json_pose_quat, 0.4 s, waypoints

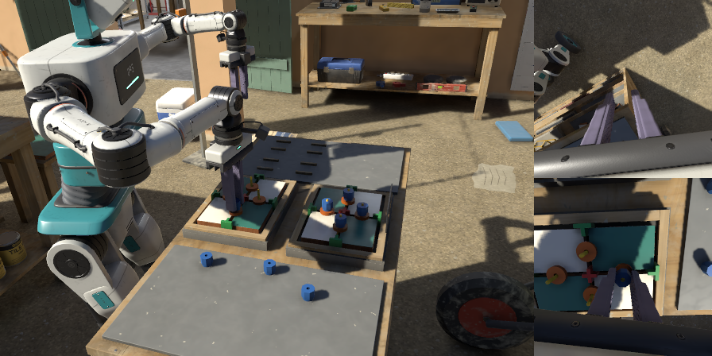R 413 -193 67, 0 1 -100, -44 -90 -1, 24. L 377 411 126, 0 0 -100, 60 80 0, 29. Camera 556 -1146 659, -6 87 -48, 100 4 -4
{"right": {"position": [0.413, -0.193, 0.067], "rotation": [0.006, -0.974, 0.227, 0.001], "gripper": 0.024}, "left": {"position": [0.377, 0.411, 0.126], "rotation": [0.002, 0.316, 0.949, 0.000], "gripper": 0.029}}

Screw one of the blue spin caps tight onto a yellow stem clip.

{"right": {"rotation": [0.004, -0.776, 0.631, 0.002], "gripper": 0.000}, "left": {"rotation": [0.001, 0.315, 0.949, 0.000]}}
